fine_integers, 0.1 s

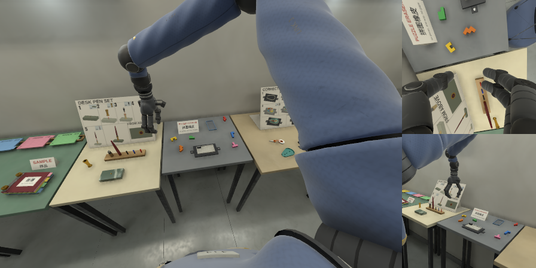R 756 102 966, 0 0 -100, -94 35 0, 61, tips 0 -45 176, 15 39 173, -15 39 173. Camera 138 -20 1445, 71 -16 -68, -22 -98 0
75558,10208,96646,-17910,25777,-11,6127,0,-4503,17600,1517,3875,17288,-1517,3875,17288

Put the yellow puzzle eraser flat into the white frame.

77316,7954,95094,-20445,23796,-19,4968,0,-3365,17350,1517,3441,17203,-1517,3442,17203
